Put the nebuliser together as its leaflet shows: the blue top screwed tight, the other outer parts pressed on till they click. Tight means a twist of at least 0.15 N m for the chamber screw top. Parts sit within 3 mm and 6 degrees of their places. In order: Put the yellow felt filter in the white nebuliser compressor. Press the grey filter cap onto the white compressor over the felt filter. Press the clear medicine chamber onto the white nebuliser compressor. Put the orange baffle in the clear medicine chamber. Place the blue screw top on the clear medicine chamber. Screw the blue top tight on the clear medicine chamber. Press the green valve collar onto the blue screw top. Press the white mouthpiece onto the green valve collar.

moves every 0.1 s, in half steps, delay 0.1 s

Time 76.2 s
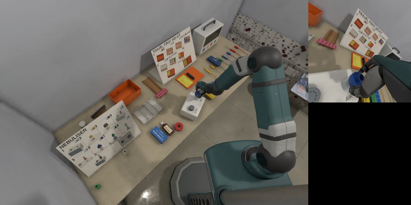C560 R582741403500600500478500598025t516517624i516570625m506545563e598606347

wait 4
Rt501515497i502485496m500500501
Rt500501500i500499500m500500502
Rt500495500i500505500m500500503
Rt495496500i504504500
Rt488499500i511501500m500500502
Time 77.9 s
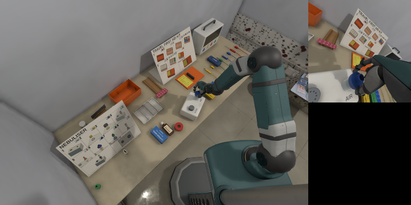C560 R582741403500600500479500598016t500523625i532564625m506544568e598606347

Rt514513498i492487495
Rt515514498i491487495
Rt515515497i490487495
Rt515516496i491486495
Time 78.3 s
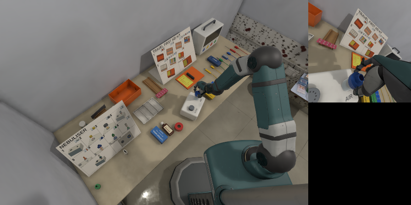C560 R582741403500600500478500598020t504520625i528566625m506544569e598606347

Rt514517496i492485495
Rt512519496
Rt505500500i495501500
Rt503498499i498503500
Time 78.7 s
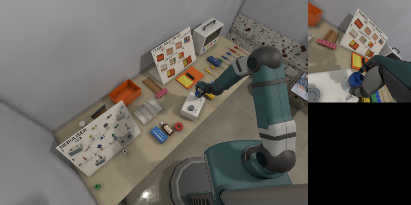C560 R582741403500600500478500598025t515517625i516569625m506544569e598606347

R500498500t502496499i499505500
Rt499497500i501504500
Rt491499500i508502500
Rt483503500i516498500
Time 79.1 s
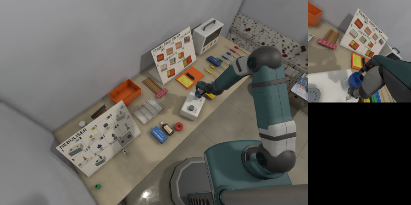C560 R582741403500600500478500598031t518514624i514573625m506544569e598606347

Rt481507500i519494500
Rt486508500i513492500
Rt497512500i503489499
Rt507516500i494484497m500500501
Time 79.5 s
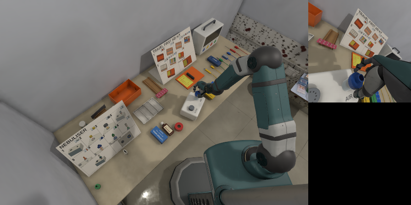C560 R582741403500600500478500598024t498518625i534569625m506544569e598606347

Rt511518498i491482495
Rt514513500i492486496
Rt514512499i491486495
Rt515512499i490487495
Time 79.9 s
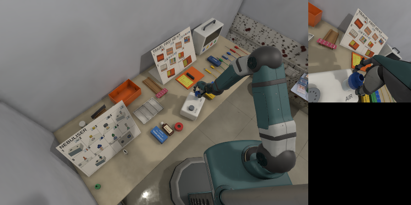C560 R582741403500600500478500598016t499524624i533563625m506544570e598606347

Rt515513498i490487495
Rt515515497i490486495
Rt515516496i491486494
Rt514517496i492485495
